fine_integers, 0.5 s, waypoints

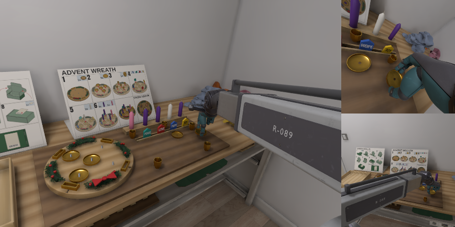R 673 -295 53, 0 0 -100, 80 -59 1, 49, tips 15 14 122, 24 78 123, 6 78 123, -8 28 68, -17 30 59. Base. Camera 126 280 493, 73 -53 -43, -54 -84 10
67328,-29482,5298,27993,14136,36,4877,1492,1412,12210,2373,7765,12298,645,7812,12258,-781,2824,6770,-1664,2993,5872,0,0,0

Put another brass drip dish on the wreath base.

66060,-16739,7298,27991,14147,30,3413,1492,3010,11911,2305,6905,12228,634,6994,12080,-776,2886,6323,-1651,3089,5764,-12,20,0
